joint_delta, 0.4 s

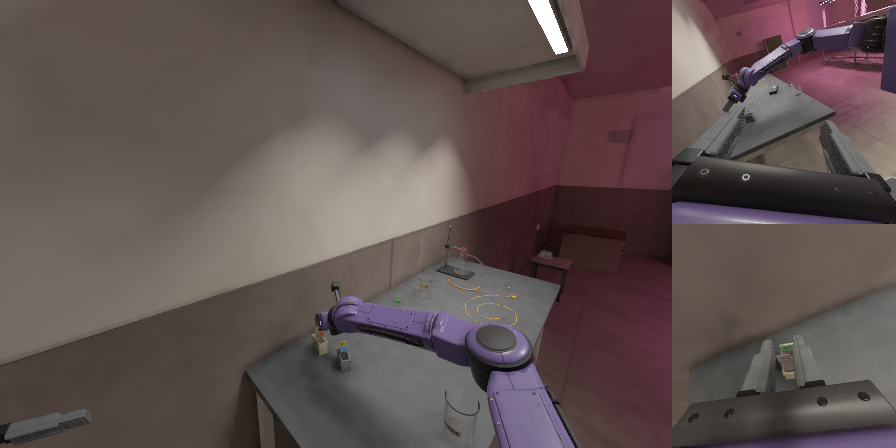R joints 112 61 54 77 -106 -33 -124, 720 -488 991, 81 -15 -57, -19 -98 -1, 24. L joints 123 37 42 85 58 -87 68, 517 58 1124, -25 -97 -7, -86 26 -43, 94. Torso joints 719. Base. Camera 123 -59 1487, 76 -61 -23, -63 -78 0

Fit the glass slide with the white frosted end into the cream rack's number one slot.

R488496495496480515515498 B500500500
